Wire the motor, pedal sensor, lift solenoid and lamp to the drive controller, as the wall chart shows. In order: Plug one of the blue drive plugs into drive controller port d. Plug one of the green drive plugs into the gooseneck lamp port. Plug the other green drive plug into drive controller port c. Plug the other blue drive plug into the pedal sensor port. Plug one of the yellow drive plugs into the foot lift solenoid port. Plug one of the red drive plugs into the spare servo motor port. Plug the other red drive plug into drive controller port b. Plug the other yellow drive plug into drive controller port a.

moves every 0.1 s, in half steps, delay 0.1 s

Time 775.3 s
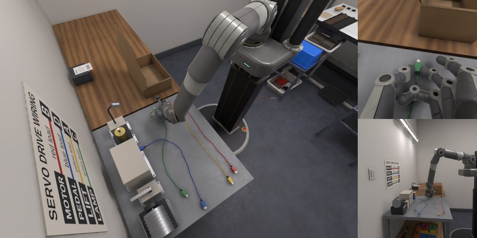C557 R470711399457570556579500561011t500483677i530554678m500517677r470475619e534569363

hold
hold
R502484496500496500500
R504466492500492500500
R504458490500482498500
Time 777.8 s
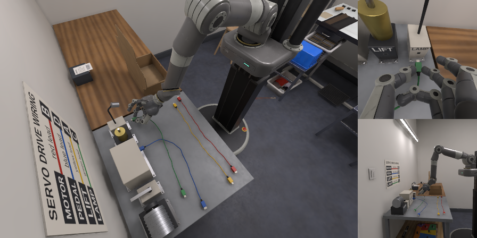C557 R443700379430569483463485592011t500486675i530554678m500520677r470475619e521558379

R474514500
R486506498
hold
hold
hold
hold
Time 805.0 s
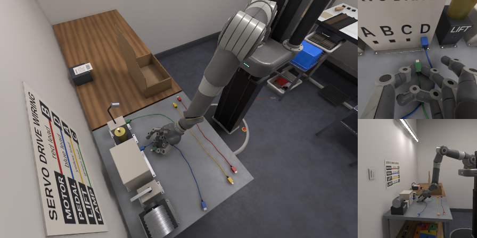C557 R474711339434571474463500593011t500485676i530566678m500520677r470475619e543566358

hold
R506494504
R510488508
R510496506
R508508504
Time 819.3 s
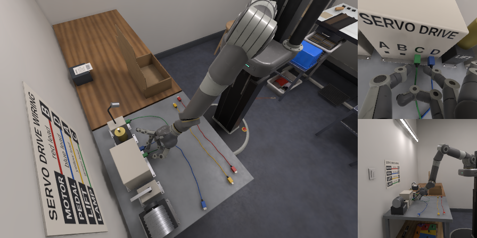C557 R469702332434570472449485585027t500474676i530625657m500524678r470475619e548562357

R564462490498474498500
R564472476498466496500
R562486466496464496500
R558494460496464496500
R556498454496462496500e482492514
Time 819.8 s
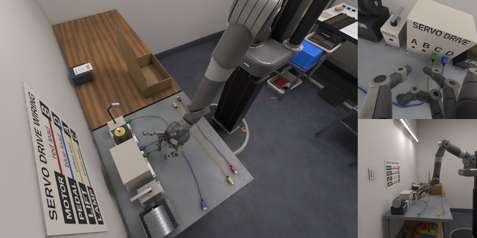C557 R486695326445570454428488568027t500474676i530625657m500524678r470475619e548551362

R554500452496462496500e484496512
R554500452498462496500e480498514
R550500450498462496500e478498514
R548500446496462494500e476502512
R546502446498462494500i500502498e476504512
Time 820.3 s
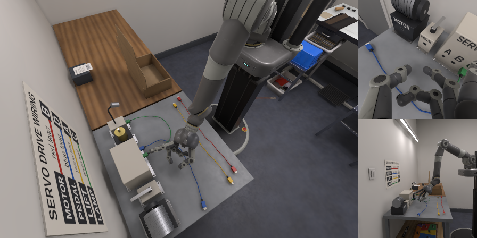C557 R502695312467570437408492539027t500474676i530625657m500524678r470475619e544549365

R546500442498460494500e476506512
R542500440498460494500
R540500438500462494500
R536502438500462496500
R538502436500462496500e476524504
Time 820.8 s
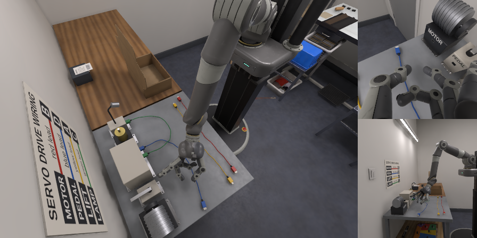C557 R515695295495571430400496504027t500474676i530625657m500524678r470475619e538551368

R538508434500462494500e480532498
R540514432500466494500
R542524438500476496500
R540530448500488498500
R530530466
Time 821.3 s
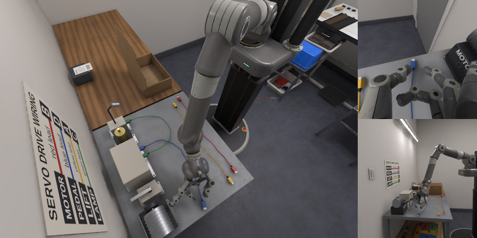C557 R526699278518571431403500475027t500474676i530625657m500524678r470475619e534561366

R520522480
R508512492
hold
hold
hold
hold
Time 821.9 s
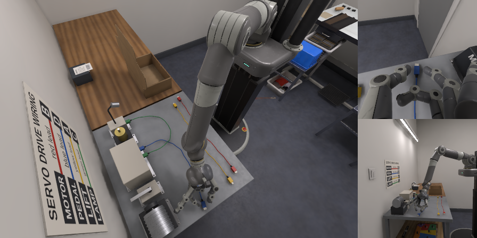C557 R530703274518571432403500475027t500474676i530625657m500524678r470475619e536566363

R500512502500498500500
R498524502500498502500
R498530502e502526490
R500528500500500500500e502524492
R502520500e500520494
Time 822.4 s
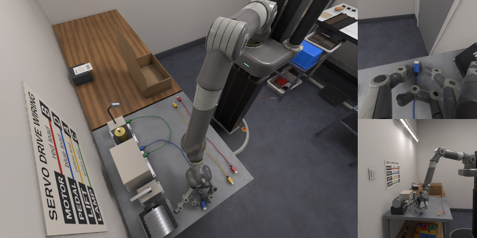C557 R530708274518571432403500474027t500474676i530625657m500524678r470475619e536570362

R500510500
R500504500
hold
R500500500
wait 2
Rt500510500m500484495
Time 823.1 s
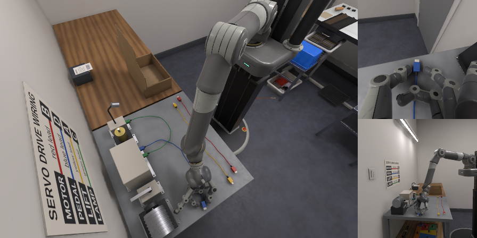C557 R530711274518571432403500474027t500474676i530625657m500524678r470475619e535573361

hold
Rm500485495
Rt500507499m500486495
Rt500511497m500485494
Rt500515495
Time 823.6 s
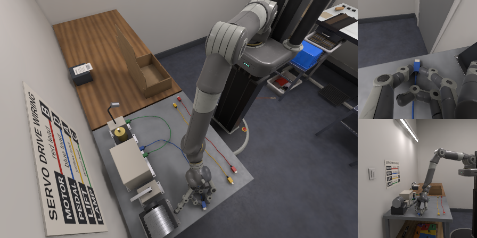C557 R530711274518571432403500474012t500479677i530625657m500514675r470475619e535573361

Rt500519493
Rt500522491
Rt500523490
hold
hold
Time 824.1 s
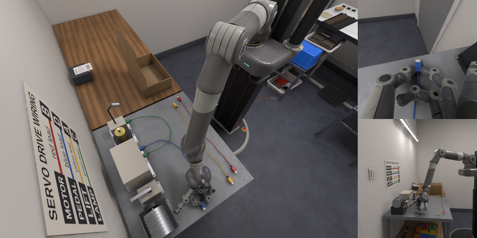C557 R530711274518571432403500474011t500485676i530625657m500519677r470475619e535573361

hold
hold
R498484506500502500500
R498468512500506500500
R496458514500516502500
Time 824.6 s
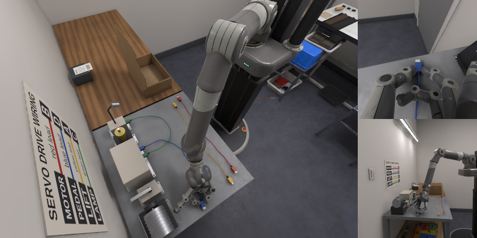C557 R530708275517571432403500475011t500486675i530625657m500520677r470475619e535571361

R492460518500528502500
R490466520500532504500
R484472522500534504500
R480476522500536504500
R476480522500536506500
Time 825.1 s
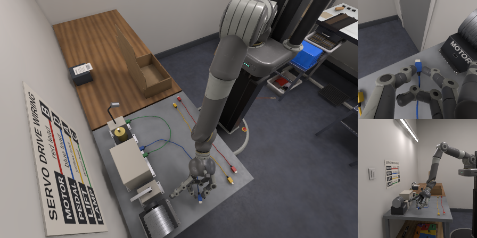C557 R526699281497571430400497502011t500486675i530625657m500521677r470475619e543558362

R474486522500536506500e564482478
R472490520500536504500e562488478
R472492520500536504500
R470494520500536506500
R470498520502536506500
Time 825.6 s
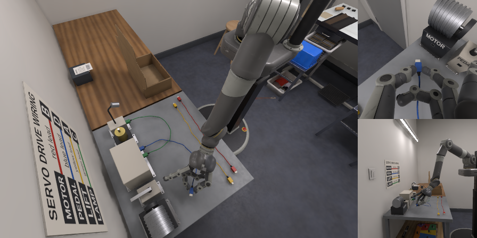C557 R518695287471570435406494535011t500487675i530625657m500521677r470475619e557553357

R470500520502536504500
R468500518502536504500
R466502516502536506500
R468504514504536506500e582528476
R468504514504536504500e588538476
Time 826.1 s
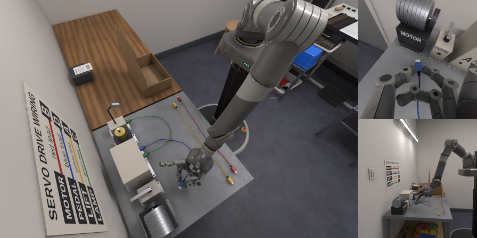C557 R509696293449570450423490564011t500487675i530625657m500521677r470475619e572555352

R466504510502536504500e592550476
R466508508502536504500e598562478
R470508504504530504500e600574482
R476510500504524504500e606590488
R478510500502522504500
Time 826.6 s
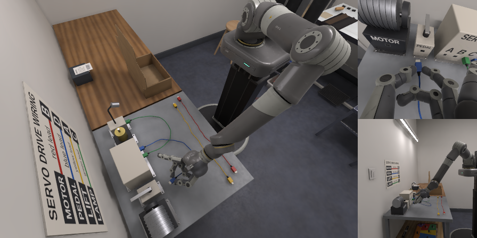C557 R499698296435570470447487583011t500487675i530625657m500521677r470475619e594568347

R476510490500520502500
R468514482500516502500e572646510
R466520482502510504500e530618510
R472520490
R484512494
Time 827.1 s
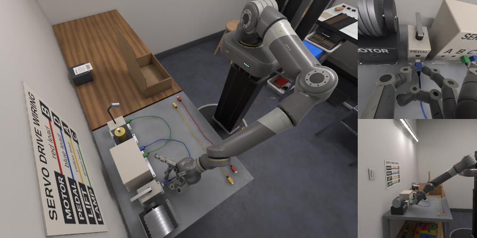C557 R492702293431569480460485590011t500487675i530625657m500521677r470475619e613600348

R494504498500500500500
hold
hold
R498500502
hold
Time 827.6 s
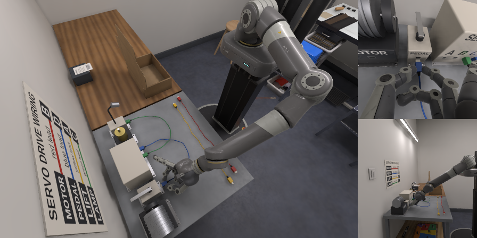C557 R490703292431569481460485590011t500487675i530625657m500521677r470475619e612603348

hold
hold
R498500500502502502500
R494498498504502504500
R494500496504502504500
R494500494502504504500
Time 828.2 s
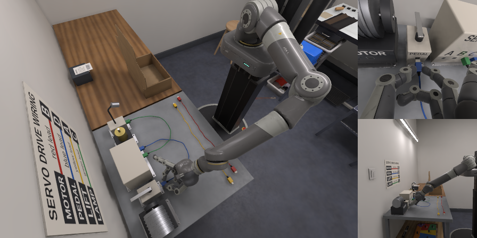C557 R490703292429569482461483590011t500487675i530625657m500521677r470475619e612607348

R494500496
R494500494
R492500494
R490500496
R488498494
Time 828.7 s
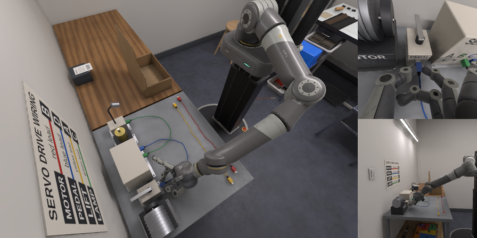C557 R488703291428568484463482591011t500487675i530625657m500521677r470475619e612612349

R488500494
R488500494
R492500498
R496500500
R500502502
